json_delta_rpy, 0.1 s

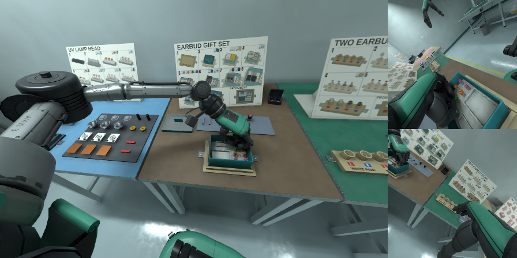R 302 -422 235, 0 0 -100, 98 21 0, 96, tips 15 -12 123, 21 106 124, 4 106 125, -13 107 122, -28 104 102. L 459 18 49, -2 -18 -98, 10 98 -18, 5, tips 17 -32 106, 18 -61 108, 6 -43 74, -10 -41 65, -22 -39 59. Base. Camera 172 32 421, 62 30 -72, 36 -93 -8

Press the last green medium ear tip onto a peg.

{"left": {"position": {"x": -0.4, "y": -0.3, "z": 10.8}, "rotation": {"roll": 0.8, "pitch": 0.1, "yaw": 0.0}}}
